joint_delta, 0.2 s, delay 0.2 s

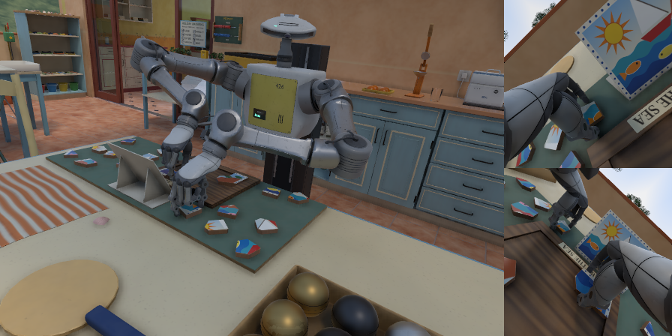R joints 96 44 -103 120 41 -63 103, 627 0 39, 8 2 -100, 97 23 8, 32, tips 13 16 134, 16 79 135, 7 48 72, -11 45 63. L joints 61 47 -57 104 44 -76 59, 731 156 26, 1 0 -100, -99 12 -1, 37, tips 13 -14 134, 16 -87 135, 7 -47 80, -11 -43 72. Torso joints 528. Base. Camera 1250 690 444, -77 -52 -37, -58 81 8

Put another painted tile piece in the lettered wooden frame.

R498501499498498502498485t500504500i500496500m500500500r500500500 L500500500500499500500499t501498500i500502500m500500500r500500500 B500500500
